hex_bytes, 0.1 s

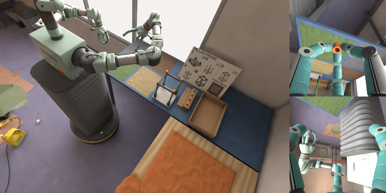R -38 723 938, -61 79 3, -43 -30 -85, 133, tips 0 -75 147, 65 37 148, -65 37 147. L -296 909 1142, 20 97 -15, -23 19 95, 12, tips 0 15 146, 14 -11 146, -7 -5 145. Base. Camera 1875, 6 85 53, 100 -7 0

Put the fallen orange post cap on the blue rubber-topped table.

84F7BC86A8677D98272C28008377F87CE7DF7FA83E7DF7FA7517DF8767D28167ECFFF800800800800800800800800800800800800
